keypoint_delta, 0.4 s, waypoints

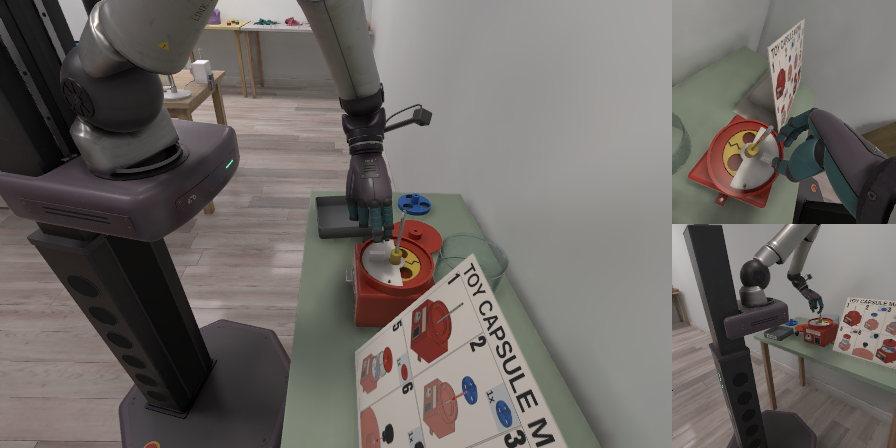R 92 371 467, 14 99 -1, -1 -1 -100, 24, tips 15 28 124, 24 66 126, 6 66 125, -10 40 66, -21 39 59. Base. Camera 1293, 2 61 79, 100 -3 0

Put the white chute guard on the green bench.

R501562498499500497500500506t500500500m500500500r500500499l500500500 B500500500
